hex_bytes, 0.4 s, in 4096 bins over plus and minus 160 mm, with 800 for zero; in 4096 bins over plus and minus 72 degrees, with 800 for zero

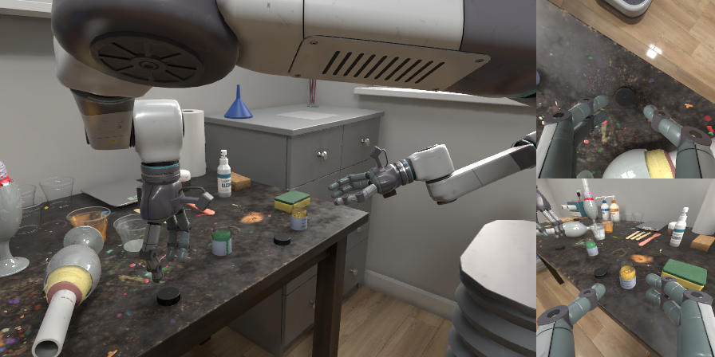R 177 312 884, -92 38 3, 3 0 100, 56, tips 0 -37 145, 12 36 146, -12 36 146. L -166 330 580, 0 100 -1, -23 -1 -97, 48, tips 0 34 145, 12 -32 147, -12 -32 147. Camera 404, 0 29 96, 100 -2 0

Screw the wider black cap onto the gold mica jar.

6C27F192E7C980D8208EC8008008008008008008008008007FC8087FF8008008009CB800800800800800800800800800
